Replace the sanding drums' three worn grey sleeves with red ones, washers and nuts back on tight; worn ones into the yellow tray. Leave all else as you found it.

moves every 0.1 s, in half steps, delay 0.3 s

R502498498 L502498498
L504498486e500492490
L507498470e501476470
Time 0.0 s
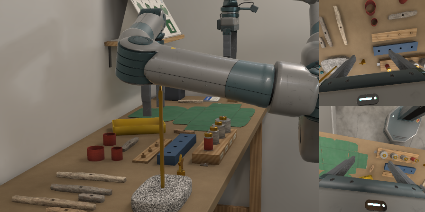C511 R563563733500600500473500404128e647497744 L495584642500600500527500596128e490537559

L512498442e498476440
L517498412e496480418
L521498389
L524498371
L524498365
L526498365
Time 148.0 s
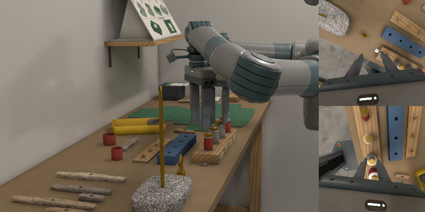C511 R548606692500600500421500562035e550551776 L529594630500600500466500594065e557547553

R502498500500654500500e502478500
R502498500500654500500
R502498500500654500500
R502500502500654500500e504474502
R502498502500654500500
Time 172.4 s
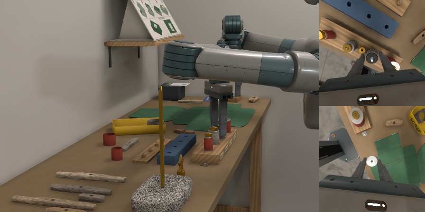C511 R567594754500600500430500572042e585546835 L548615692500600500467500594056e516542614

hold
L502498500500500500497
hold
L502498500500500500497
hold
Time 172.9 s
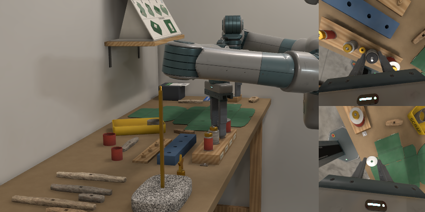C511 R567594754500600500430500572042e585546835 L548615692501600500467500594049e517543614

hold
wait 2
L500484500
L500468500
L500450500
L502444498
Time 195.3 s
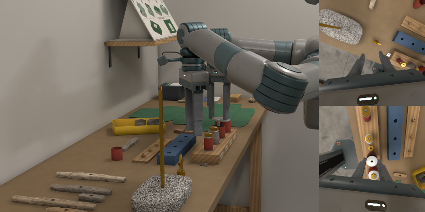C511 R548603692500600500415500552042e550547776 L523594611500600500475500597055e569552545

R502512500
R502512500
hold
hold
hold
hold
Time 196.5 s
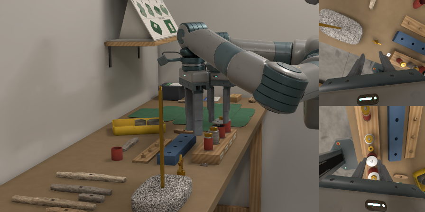C511 R548606692500600500415500552042e550549776 L523594611500600500475500597055e569552545

hold
hold
hold
hold
R502484502
R502470500500500500496
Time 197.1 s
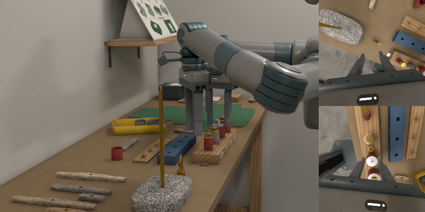C511 R548608692500600500415500552052e550551776 L523594611500600500475500597055e569552545

R500462492
R497464478498500500493
R491476462e495480462
R487488450500500500496 L502498500
R487496450
R491500458
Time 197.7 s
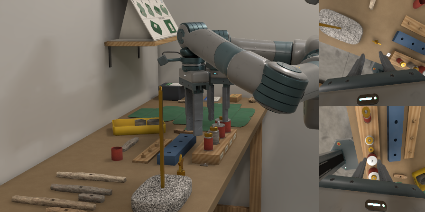C511 R547603690500600500415500552041e550547774 L523594611500600500475500597055e569552545

R495500474
hold
hold
hold
R502498500
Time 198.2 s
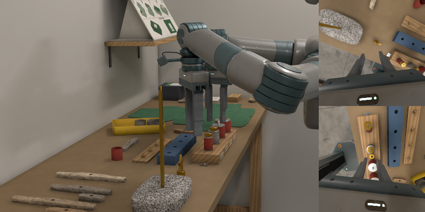C511 R545603682501600501414500552037e549546766 L523594611500600500475500597055e569552545

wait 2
R502518500
R502538500
R502564502
R502576502
R502572502
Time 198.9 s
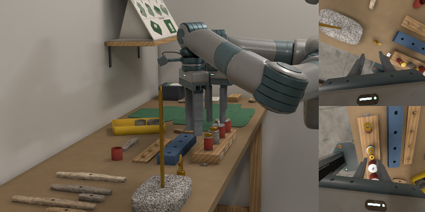C511 R545604682500600500415500552037e549546766 L523594611500600500475500597055e569552545

R504558502
R504536502
hold
hold
R502502500500500502463
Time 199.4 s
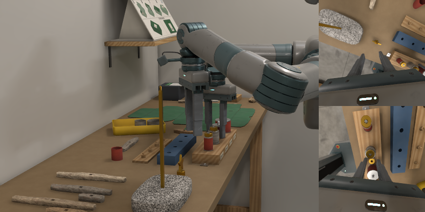C511 R545617682501600500414500552037e548556766 L523594611500600500475500597055e569552545

hold
hold
hold
hold
hold
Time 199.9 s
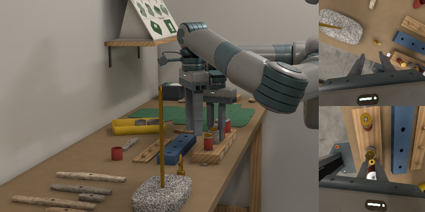C511 R545618682500600501414500552024e548556766 L523594611500600500475500597055e569552545

R502480500
R502458500
R502426500
R504406504
R506406512
R509418526
R517446547e509470540
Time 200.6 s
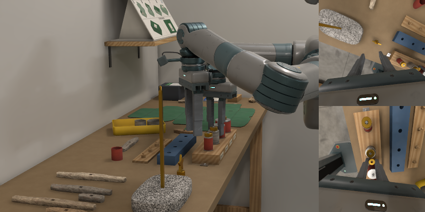C511 R545610682500600500415500552024e548551766 L523594611500600500475500597055e569552545

R520472561e510486556
R518500557e508504554
R515516542500500498500e507510542
R509518522e503510524
R506512510e502506510
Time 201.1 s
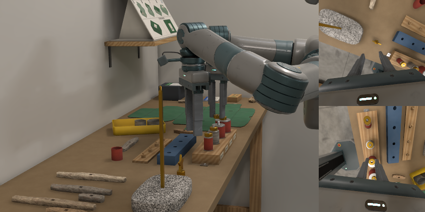C511 R547600690499600500415499552024e550545774 L523594611500600500475500597055e569552545

Re500504504
hold
hold
hold
R502502500
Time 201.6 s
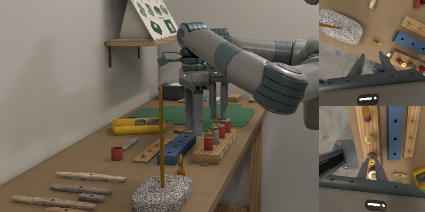C511 R548602692500600500414500552024e551546776 L523594611500600500475500597055e569552545

R500508500
R500512500
R500514500
R502514502
R502512502
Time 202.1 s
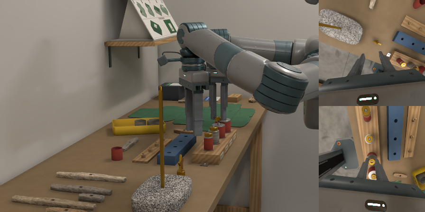C511 R548603692500600500414500552024e551547776 L523594611500600500475500597055e569552545

R502508502
R502504502
hold
hold
R502502502500546500500
R502502502500590500500
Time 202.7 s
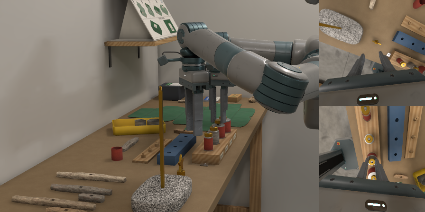C511 R548606692500600500414500552024e550548776 L523594611500600500475500597055e569552545

R502502502500630500500
R502502502500648502500
R502502502500654502500
R502502502500656500500e504474502
R502502502500656500500
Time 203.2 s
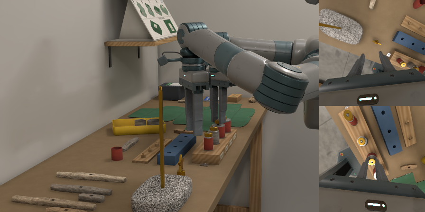C511 R548606692500600500452500588024e551547777 L523594611500600500475500597055e569552545

R502502502500656500500
R502502502500658500500
R502502502500658500500
R502502502500658500500
R502502502500656500500e506468498
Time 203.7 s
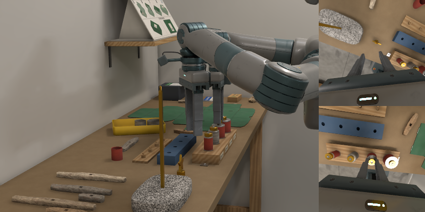C511 R548606692500600500549500587024e551542777 L523594611500600500475500597055e569552545

R502502502500656500500
R502500502500656500500
R502500502500658500500
R502500502500658500500
R502500502500658500500
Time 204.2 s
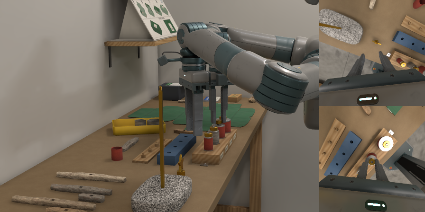C511 R548606692500600500600500504024e553536777 L523594611500600500475500597055e569552545

R502500502500656500500e508462492
R502500502500656500500
R502500502500656500500
R502500502500656500500
R502500502500656500500e512456488
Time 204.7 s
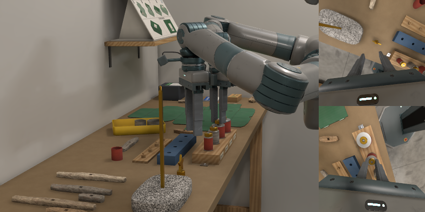C511 R548606692500600500563500422024e554531777 L523594611500600500475500597055e569552545

R502500502500656500500
R502500502500656500500
R502500502500656500500
R502500502500648500500e517452482
R502500502500616500500
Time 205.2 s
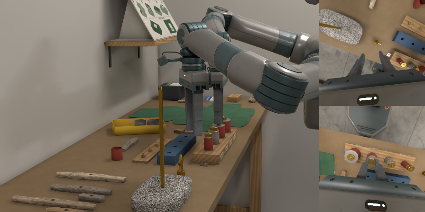C511 R548606692500600500467500406024e556523776 L523594611500600500475500597055e569552545

R502500502500576500511
R502500502500540500500
hold
hold
R504498500500494500500
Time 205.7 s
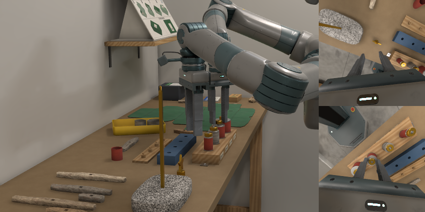C511 R548606692500600500409500458035e559514774 L523594611500600500475500597055e569552545

R504498500500456500500
R504498500500412500500
R502498502500376500500
R502498502500356500500e484546512
R502498502500350500500
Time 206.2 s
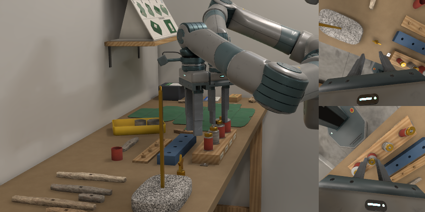C511 R548606692500600500412500453035e559514773 L523594611500600500475500597055e569552545

R502498500500346502500
R502498500500346500500
R502498500500346500500
R502498502500346500500e488542504
R502500502500346500500
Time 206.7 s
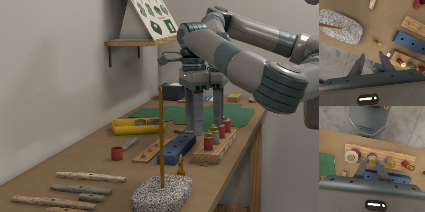C511 R548606692500600500485500401035e556523776 L523594611500600500475500597055e569552545

R502498502500346502500
R504500502500346500500
R502498502500346502500
R502500500500346500500e492532500
R502498500500346500500
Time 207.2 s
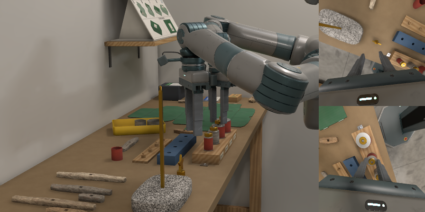C511 R548606692500600500582500443035e553532777 L523594611500600500475500597055e569552545

R502498500500346500500
R502498502500346500500
R502498502500346500500
R504500502500346502500
R504498500500346502500e494530496
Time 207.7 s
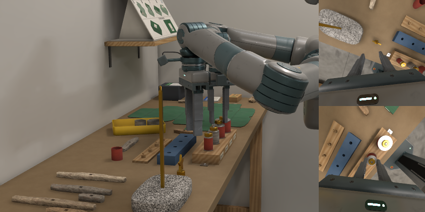C511 R548606692500600500596500529035e552537777 L523594611500600500475500597055e569552545

R504500500500346502500
R502498500500346500500
R502498502500346500500e496526496
R502498502500346500500
R502498502500344500500
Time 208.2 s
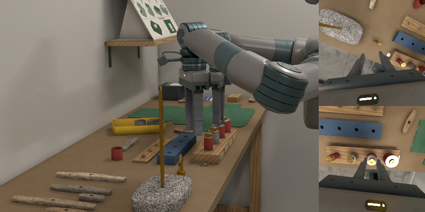C511 R548606692500600500526500596035e551544777 L523594611500600500475500597055e569552545

R502498500500344500500
R502498500500346500500e498518498
R502498502500354500500
R502498502500390500500
hold
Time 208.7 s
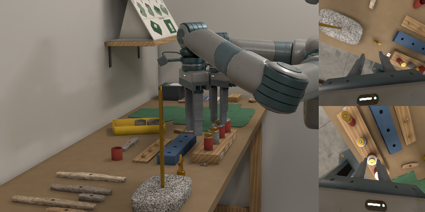C511 R548606692500600500432500573035e550548777 L523594611500600500475500597055e570552545

hold
hold
hold
hold
R504500500500500500465
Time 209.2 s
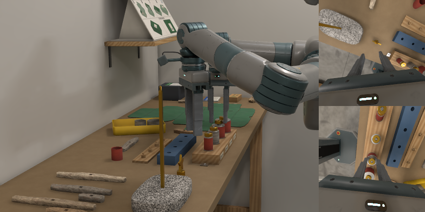C511 R548606692500600500403500524035e550550776 L523594611500600500475500597055e569552545

hold
hold
hold
R502500502500506500500
R502500502500544500500
R502500502500588500500
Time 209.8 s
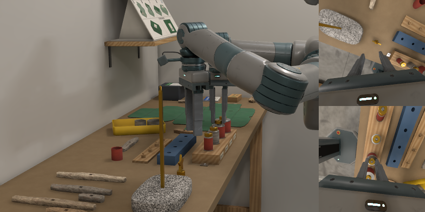C511 R548606692500600500403500524025e550550776 L523594611500600500475500597055e569552545

R502500502500624500500
R502500502500642500500
R502500502500648500500
R502500502500652500500e502478500
R502500502500652502500
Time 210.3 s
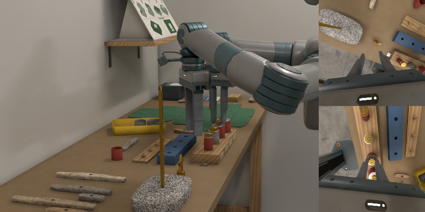C511 R548606692500600500428500569025e550549776 L523594611500600500475500597055e569552545

R502500502500654502500
R502500502500652500500e504472500
R502500502500652500500
R502500502500652500500
R502500502500654500500
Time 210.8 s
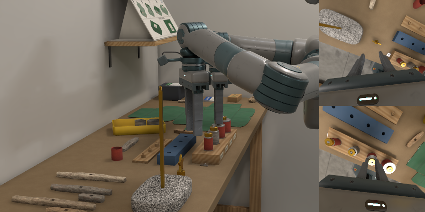C511 R548606692500600500518500598025e551544777 L523594611500600500475500597055e569552545

R502500502500654500500
R502500502500654500500
R502500502500652500500e506466496
R502500502502652500500
R504500502500652500500
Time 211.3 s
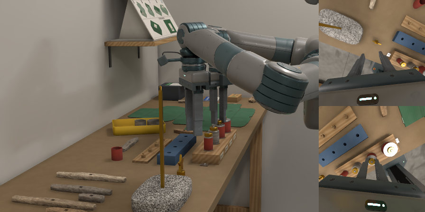C511 R548606692500600500593500538025e552539778 L523594611500600500475500597055e569552545

R504500502500654500500
R504500502500654500500
R504500502500652500500
R504500502500652500500e508462492
R504500502500652500500
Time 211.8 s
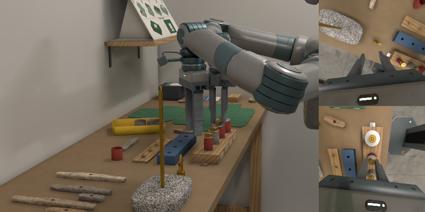C511 R548606692500600500582500442025e553533777 L523594611500600500475500597055e569552545

R504500502500652500500
R502500502500654498500e512456488
R502500502500654498500
R502500502500654498500
R504500500500652500500
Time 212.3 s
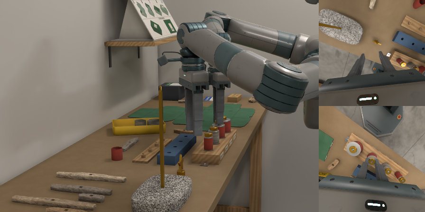C511 R548606692500600500496500400025e555525776 L523594611500600500475500597055e569552545

R504500500500646500500
R504500500500614500500
R504500500500576500510
hold
R502498502500510500500
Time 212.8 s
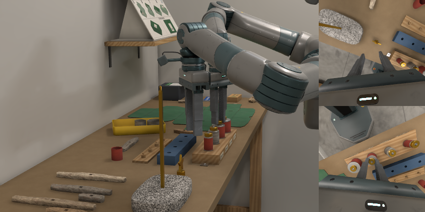C511 R548606692500600500420500440025e558518775 L523594611500600500475500597055e569552545

R502496502500462500500
R502496502500414500500e490528506
R502498502500376500500
R502500502500356500500
R500498500500348500500
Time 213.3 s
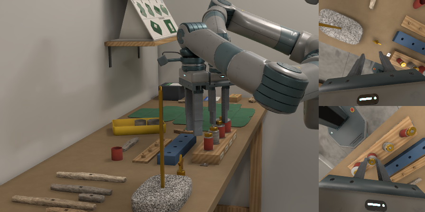C511 R548606692500600500412500452035e558516774 L523594611500600500475500597055e569552545

R502500500500346500500e484548508
R502498500500346500500
R502498502500346500500
R502498502500346500500
R502498502500346500500e490538504
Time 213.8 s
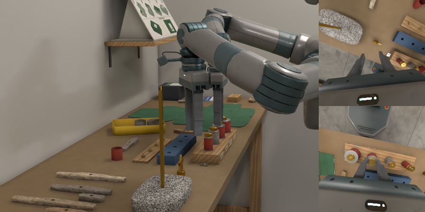C511 R548606692500600500486500401035e556524776 L523594611500600500475500597055e569552545

R502500502500346500500
R502498500500346502500
R502500500500346500500
R504498500500346500500
R502498500500346500500e492534498
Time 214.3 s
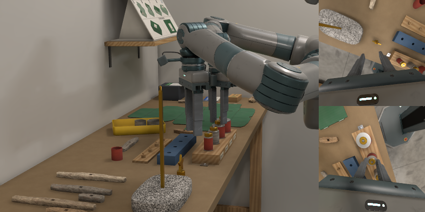C511 R548606692500600500582500443035e553533777 L523594611500600500475500597055e569552545

R502498502500346500500
R502498502500346500500
R504500502500346500500
R502500500500346500500e496524500
R502500500500346500500
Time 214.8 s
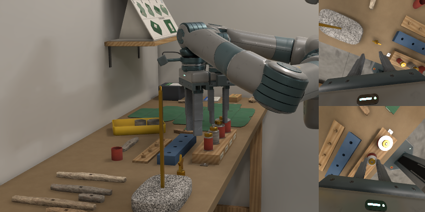C511 R548606692500600500595500530035e552539777 L523594611500600500475500597055e569552545

R502498500500346502500
R504498502500346500500
R504498502500344500500
R502498502500346500500
R502498502500346500500
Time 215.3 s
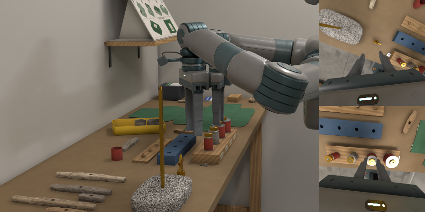C511 R548606692500600500516500599035e551544777 L523594611500600500475500597055e569552545

R502498500498346500500e498520500
R502498500500346500500
R502498502500352500500
R502498502500390500500
R502500502500434500500
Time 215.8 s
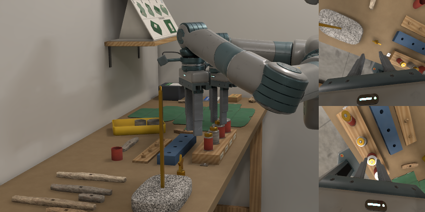C511 R548606692500600500432500573035e550549776 L523594611500600500475500597055e569552545

hold
hold
hold
hold
R502498500500500500465
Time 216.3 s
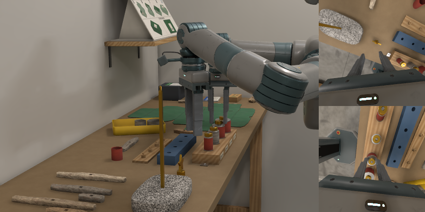C511 R548606692500600500403500523035e550551776 L523594611500600500475500597055e569552545

hold
hold
hold
R502498502500508500500
R504498502500544500500
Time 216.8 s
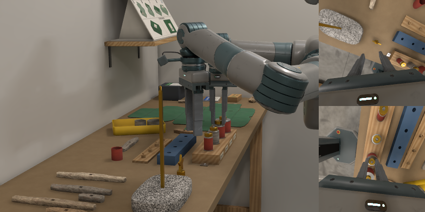C511 R548606692500600500403500523024e550551776 L523594611500600500475500597055e569552545

R504498502500588500500
R502498502500624500500
R502498502500642500500
R502498500500648500500
R502498502500652500500e502478500
R502498502500652502500
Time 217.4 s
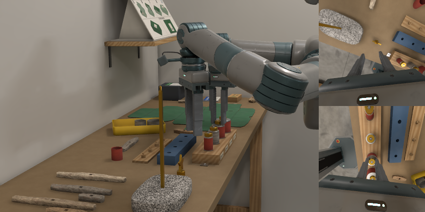C511 R548606692500600500421500561024e550549776 L523594611500600500475500597055e569552545

R502498502500654502500
R502498502500652502500e504472502
R502498502500652500500
R502498502500652500500
R502498502500654500500
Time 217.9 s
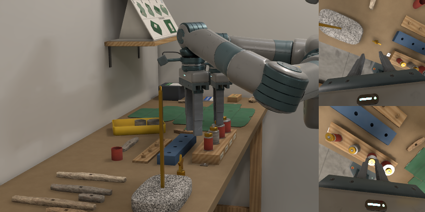C511 R548606692500600500498500600024e551546777 L523594611500600500475500597055e570551545

R502498502500654502500
R502498502500654502500e506466498
R502498502500652500500
R502498502500652500500
R502498502500652500500
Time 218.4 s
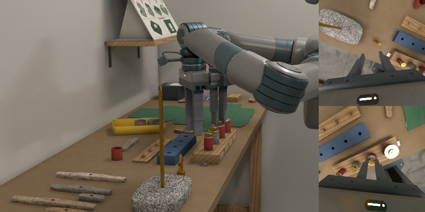C511 R548606692500600500583500556024e551541777 L523594611500600500475500597055e569552545

R502498502502654500500
R502498502502654500500e506464492
R502498502502654500500
R504498502500654500500
R504498502500652500500e510458492
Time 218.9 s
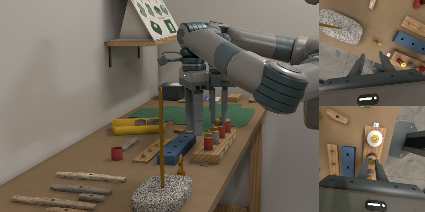C511 R548607692500600499592500461024e553535777 L523594611500600500475500597055e569552545

R504498502500652500500
R504498502500652500500
R504498502500654500500
R504498502500654500500e512456486
R504498502500654500500
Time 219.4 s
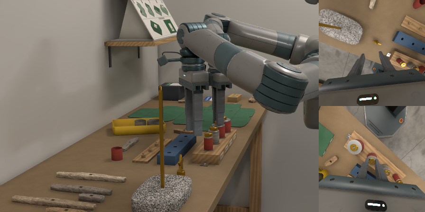C511 R548607692500600500506500400024e555526776 L523594611500600500475500597055e569552545

R504498502500646500500
R504498502500614500500
R502498502500576500511
hold
R502496500
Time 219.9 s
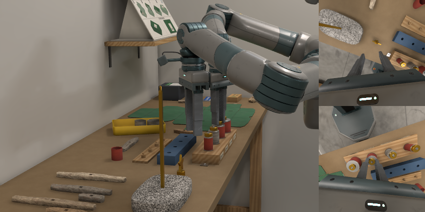C511 R548607692500600500426500433024e557519775 L523594611500600500475500597055e569552545

R502498500500506500500
R502498500500494500500
R502498502500456500500e496512502
R502498502500412500500
R502498502500376500500
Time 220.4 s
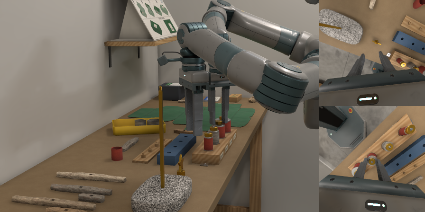C511 R548607692500600500408500461035e558517774 L523594611500600500475500597055e569552545

R502498500500356500500
R502498500500350500500
R502498500500346500500e486546506
R504498500500346500500
R504498502500346500500
